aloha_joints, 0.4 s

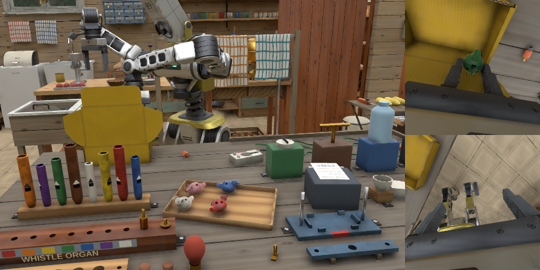R joints 145 50 -113 111 -52 98 -123, 345 -209 315, 0 0 -100, 0 -100 0, 110. L joints 110 26 -108 107 -89 84 -59, 433 100 133, 19 18 -96, -66 75 1, 37. Torso joints 376. Base. Camera 1270 1005 469, -77 -56 -30, -58 81 -2
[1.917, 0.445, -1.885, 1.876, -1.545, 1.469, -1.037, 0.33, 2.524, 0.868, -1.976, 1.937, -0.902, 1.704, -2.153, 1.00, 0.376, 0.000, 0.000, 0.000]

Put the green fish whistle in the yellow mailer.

[1.826, 0.163, -1.857, 1.404, -1.533, 1.471, -1.204, 0.29, 2.524, 0.868, -1.976, 1.937, -0.902, 1.703, -2.153, 1.00, 0.376, 0.000, 0.000, 0.000]
